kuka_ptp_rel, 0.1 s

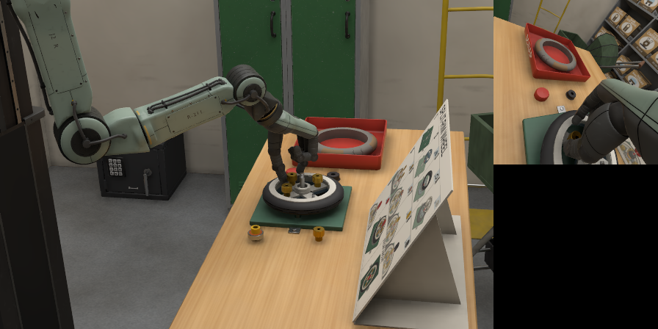R joints -46 0 104 8 -68 -13, 390 390 72, 0 0 -100, 52 86 0, 17, tips 17 30 149, 21 79 150, 8 52 90, -13 48 79. Torso joints 828. Camera 1049 -1080 804, -43 81 -41, 89 45 -5

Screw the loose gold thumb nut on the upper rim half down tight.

PTP_REL {A1 0.82, A2 0.04, A3 -0.16, A4 0.53, A5 0.01, A6 -0.87}
GRIP(12.3)
